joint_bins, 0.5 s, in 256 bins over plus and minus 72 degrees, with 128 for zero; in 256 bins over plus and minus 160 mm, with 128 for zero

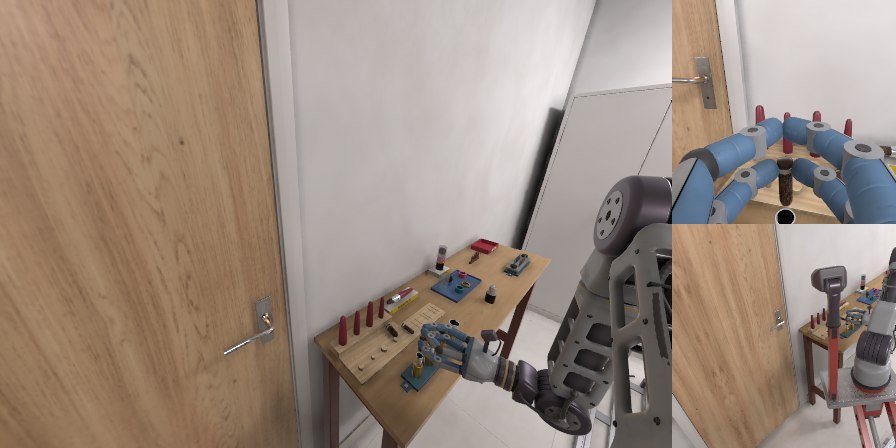R joints 36 50 129 91 89 -89, 726 -36 147, 60 80 -1, 80 -60 0, 0, tips 18 -7 146, 18 6 146, -18 13 147, -18 -12 147. Torso joints 463. Base. Camera 279 191 617, 94 1 -34, 1 -100 0

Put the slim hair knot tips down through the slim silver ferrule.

128 132 127 128 128 125 0 128 128 128 128 128 128 128 128 128 128 128 128 128 128 128 128
